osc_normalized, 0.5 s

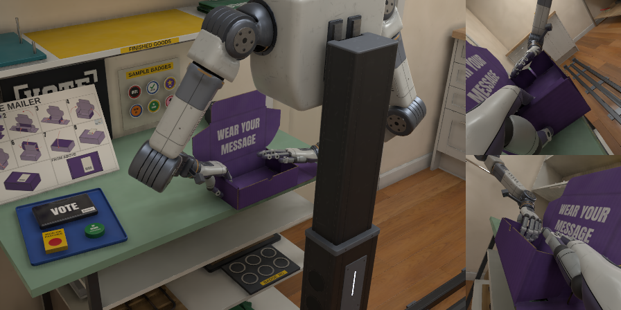R 285 -142 835, 7 68 -73, 43 64 63, 30, tips 57 103 74, 27 144 97, 4 153 102, -18 145 97, -39 122 86. L 309 77 847, -1 -31 -95, 3 95 -31, 3, tips 17 -40 122, 21 -59 125, 4 -59 125, -12 -59 121, -28 -62 110. Base. Camera -900 934 1766, 71 -53 -47, -59 -80 0

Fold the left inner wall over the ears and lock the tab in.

[0.000, 0.000, 0.000, 0.000, 0.000, 0.000, 0.38, 0.000, 0.000, 0.000, 0.000, 0.000, 0.000, 0.000, 0.000, 0.000, 0.000, 0.000, 0.000, 0.002, 0.013, -0.020, 0.001, 0.004, 0.017, -0.276, -0.003, -0.003, 1.00, 0.000, -0.004, -0.007, 0.001, -0.007, 0.003, -0.001, -0.009, 0.003, 0.000, 0.000, 0.000, 0.005, -0.006, -0.003, 0.000, 0.000, 0.000]
